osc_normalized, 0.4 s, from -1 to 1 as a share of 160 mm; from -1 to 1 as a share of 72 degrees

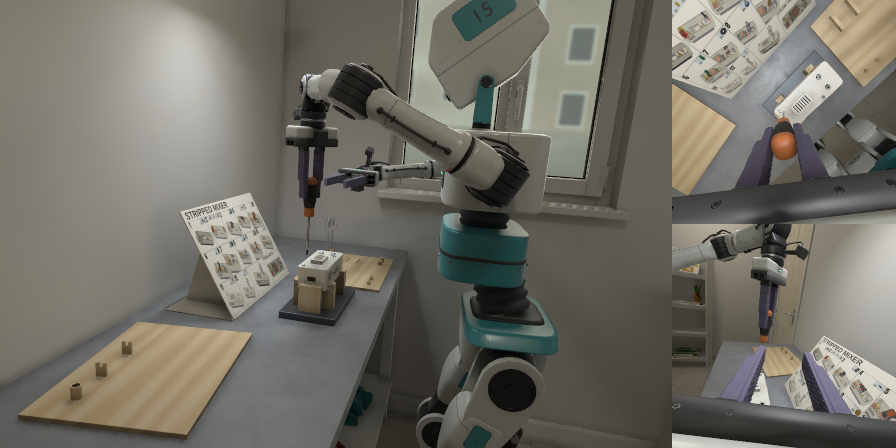R 453 -225 329, 30 95 -6, 95 -30 1, 55. L 472 22 325, 1 -2 -100, -63 -78 1, 29. Base. Camera 167 1175 486, 19 -96 -20, -98 -21 6

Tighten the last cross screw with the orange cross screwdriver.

[0.000, 0.000, 0.000, 0.000, 0.000, 0.000, 0.14, -0.140, -0.253, 0.048, -0.001, 0.001, 0.641, 0.99, 0.000, 0.000, 0.000]
